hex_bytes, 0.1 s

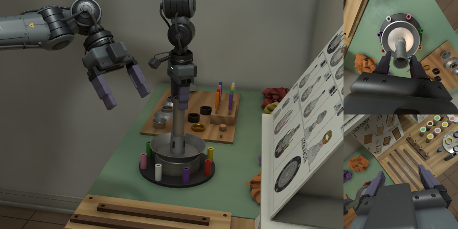R -90 364 950, 49 77 -42, -65 0 -76, 94. L 35 495 1260, 0 100 0, -34 0 94, 52. Camera 1561, 1 39 92, 100 -2 0

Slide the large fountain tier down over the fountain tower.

8008008008008008000007EF80677A8038077E4735
